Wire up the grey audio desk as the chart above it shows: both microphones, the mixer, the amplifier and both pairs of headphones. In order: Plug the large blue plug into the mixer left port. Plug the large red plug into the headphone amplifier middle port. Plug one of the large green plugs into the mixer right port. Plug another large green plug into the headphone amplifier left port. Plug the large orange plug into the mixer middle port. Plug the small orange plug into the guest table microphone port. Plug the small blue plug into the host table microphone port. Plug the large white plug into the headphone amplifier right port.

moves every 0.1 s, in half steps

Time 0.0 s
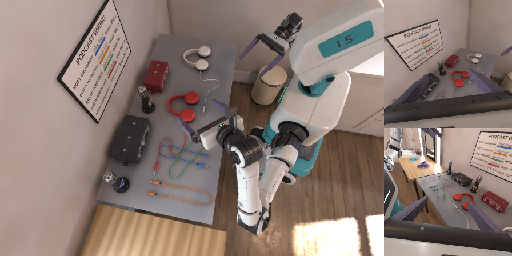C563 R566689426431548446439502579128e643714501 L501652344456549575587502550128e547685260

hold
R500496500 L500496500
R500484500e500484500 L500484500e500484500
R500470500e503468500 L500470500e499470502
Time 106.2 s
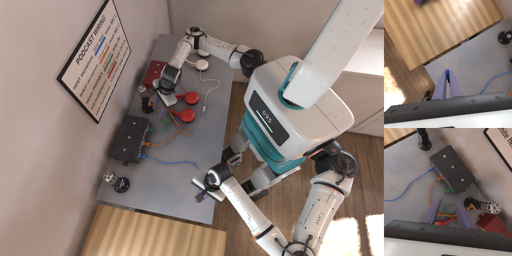C563 R454716379467594492446488584046e502670456 L503731281475596484418488556010e563662233

L499500502502502501500 B500500434
B500500429
R502500501 B500500426
B500500425
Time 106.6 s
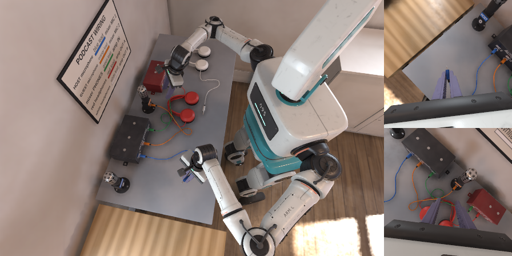C563 R464716413466594500468488594046e526670474 L488731306472596491434487574010e538662243

B500500427
B500500430
B500500434
B500500441
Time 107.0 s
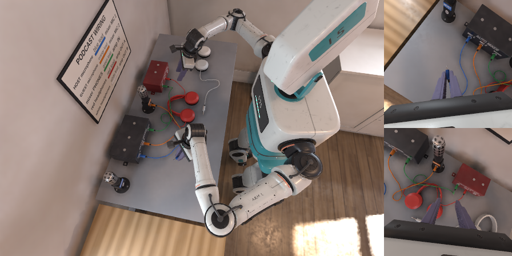C563 R480716440467594508489488599046e554670487 L480731331471596498452487587010e514662259

B500500450
R498500499 B500500459
B500500470
R498500499 L501500498 B500500482
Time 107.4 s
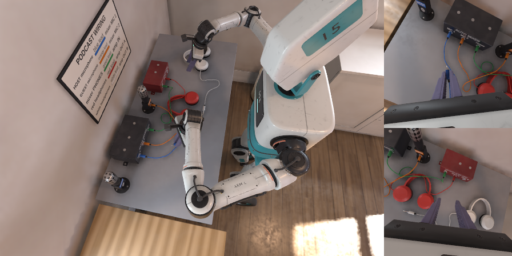C563 R492716455468594512502488599046e572670491 L478731346470595502464487592010e502662270

hold
R498500499 L500500497500498500500
R498500499
hold
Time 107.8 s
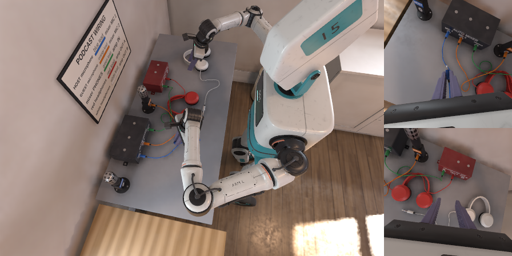C563 R493716456468594512503488599046e573670491 L478731347470595502464487593010e502662271

hold
L488500486500504500500
L474500469500510503500
L456500449500516503500
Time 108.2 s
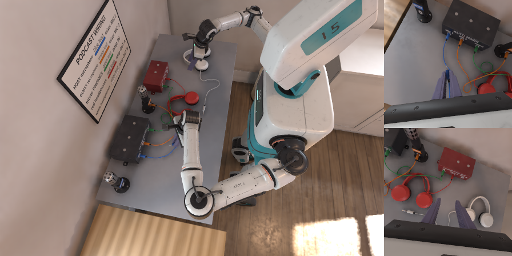C563 R493716456468594512503488599046e573670491 L475731344470595503468487594010e503662267

L443500434499522504500
L432500422496524505500
L425500414492526507500
L423500413489528507500
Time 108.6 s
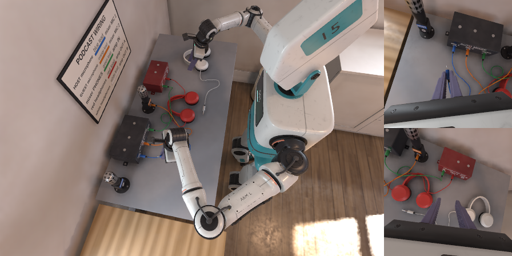C563 R493716456468594512503488599046e573670491 L462731330468595506483488598010e510662254

L423504413489526507500e526494464
L425518414491526505500e521500473
L427534419491526505500e514508483
L432552425492524507500
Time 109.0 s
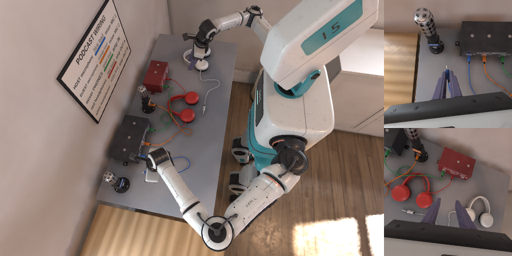C563 R493716456468594512503488599046e573670491 L443735308466594506506496600010e515663248

L435562438493520505500
L443558457495514503500
L450548476498510503500
L461536494
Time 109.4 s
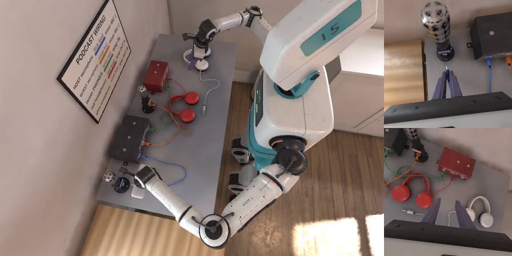C563 R493716456468594512503488599046e573670491 L430748298464593507518500598010e514668250

L472524503
L485510503
L496502502
hold
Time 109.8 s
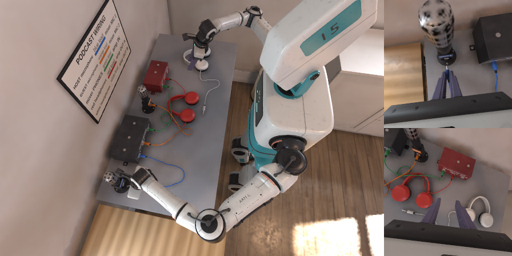C563 R493716456468594512503488599046e573670491 L426751298464593507519500598010e512670253

hold
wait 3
L496502502500502500500
L490502503
L485504506
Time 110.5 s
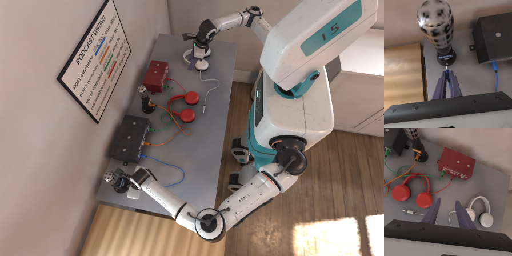C563 R493716456468594512503488599046e573670491 L425751298464593507520500598010e511670254

L481506508
L481504505500502500500
L482502503
L485500503
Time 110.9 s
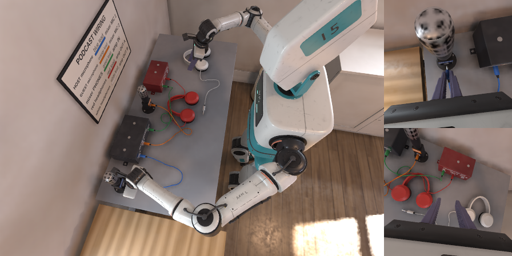C563 R493716456468594512503488599046e573670491 L421752299464593508521500598010e509671258

L486500504
L486500504
L485498503
L481498505
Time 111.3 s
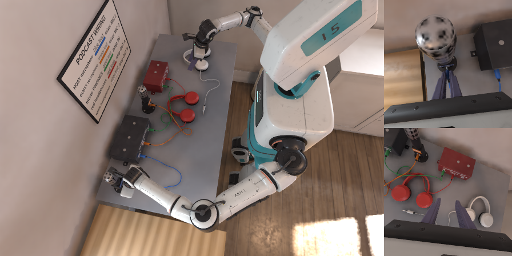C563 R493716456468594512503488599046e573670491 L419752300465593507520500598010e507672261

L477498507500500503500
L478498505
L477498507
L477498507
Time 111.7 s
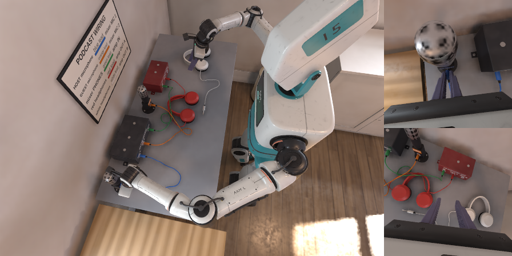C563 R493715456468594512503488599046e573670491 L418752300466594507520500598010e506672264

L478496505
L486496504
L495496503
L496496502
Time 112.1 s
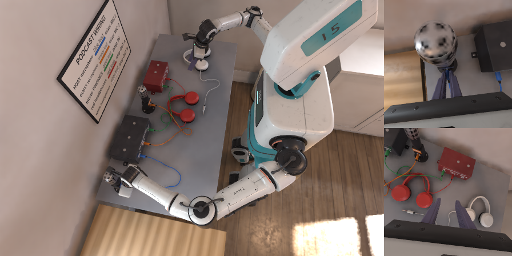C563 R493716456468594512503488599046e573670491 L417753300465593507520500598010e506672262

hold
hold
L492496504
L488496506
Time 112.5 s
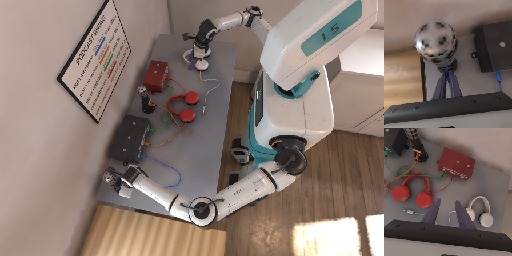C563 R493716456468594512503488599046e573670491 L417753300465593507520500598010e506672262

L482496506
L477496507
L475496506
L474496507
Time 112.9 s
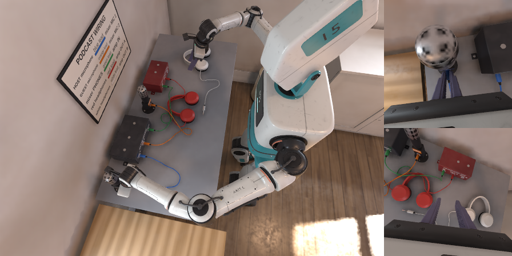C563 R493715456468594512503488599046e573670491 L416753300466594507520500598010e505672265

hold
hold
L492498504
L502498501
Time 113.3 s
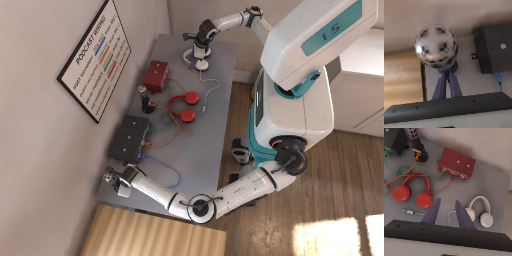C563 R493716456468594512503488599046e573670491 L416753300465593507520500598010e505672264

L503498502
L503498502
hold
hold
R505506491500490497500 L503498502501500498510
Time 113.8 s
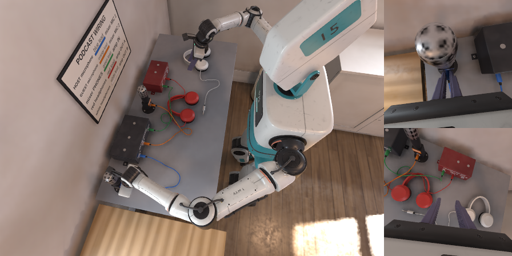C563 R493716456469594512503488599046e573670491 L416753300463593507520500598010e506672262

R513514480501478496500 L504494501
R521524468502464491500 L510482500
R527532460502452488500 L520462498498502499500
R533538449500442490500 L537436496
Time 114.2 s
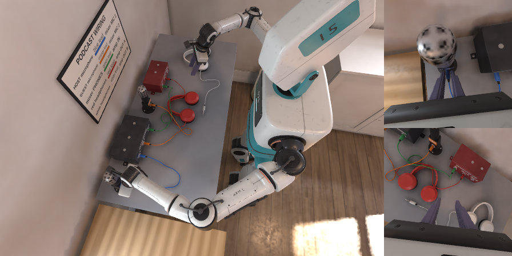C563 R497721449473596506476488596046e573672491 L418749300464593507520500598020e507670261

R535540446499438492500 L552426490497502500525
R533542442496436492500 L566430488496502499500
R532542444493436492500 L577430487494502498500e539458444
R535540446491436493500 L587432487493504497500
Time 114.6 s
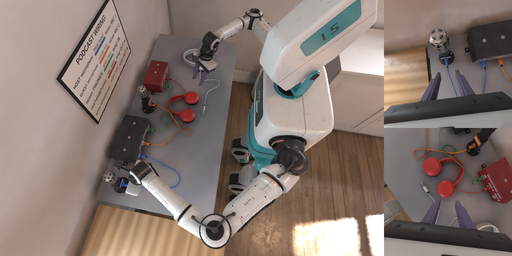C563 R504730436479597492433492574046e575674491 L432733298463593505522503598045e515662248

R534540448487436494500 L594438485493504497500
R532542447484438498500 L598448483493504497500
R530542447484440500500 L598454483492506494500
R526546452486450502500 L591464486494504495500
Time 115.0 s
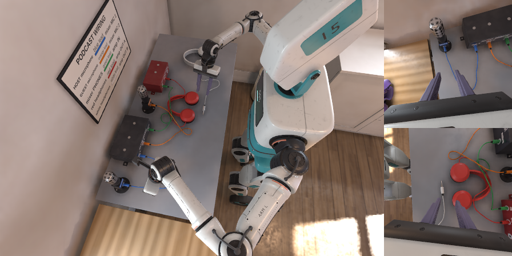C563 R512740425490596474406500534046e576677491 L453720295465594501526509596045e526657237

R518548458488462503500 L578474488495504496500
R510542472492478501500 L559484491495502496500
R502534484497492500500 L539490493497502495500
R499520492 L518496497
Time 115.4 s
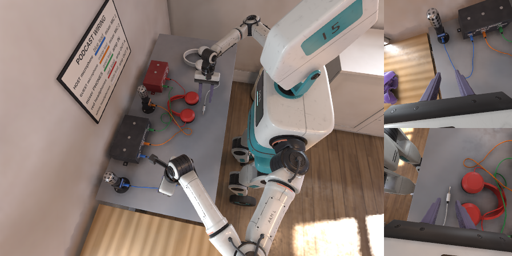C563 R514749418495594467401500516046e574682489 L466715293466594499528511595045e533657233

L506500499
hold
hold
L500500500
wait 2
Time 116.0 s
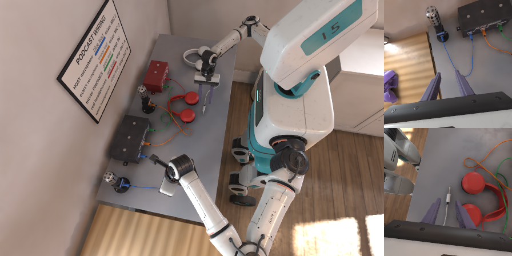C563 R514750417495594467401500516046e574682489 L467715292467594499528511595045e533657232

R500508497500500500483
R498518496
R498528493
R496532489499498502500
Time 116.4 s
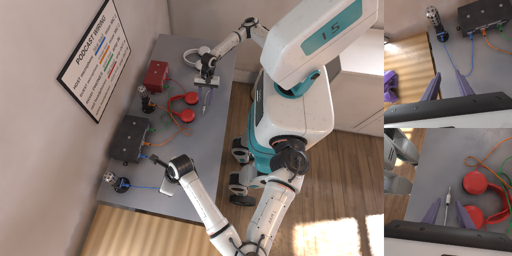C563 R514754416495594467401500516046e573684488 L467715292467594499528511595045e533657232

R497532488e491506495
R499530489e491506495
R498522493
R501516496
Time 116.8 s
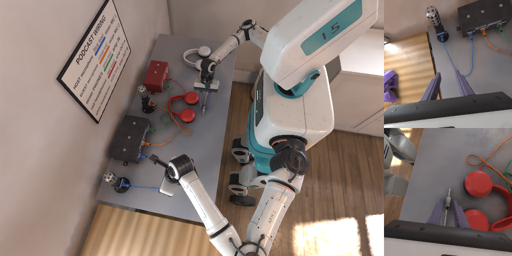C563 R513760414495594466401500515029e572686487 L467715292467594499528511595045e533657232

R500508497
hold
hold
R500500500500500500471
hold
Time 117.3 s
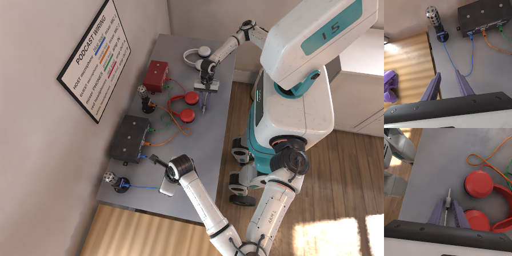C563 R513761414495594466401500515029e572686487 L467715293467594499528511595045e533657232

hold
hold
hold
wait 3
R499480502
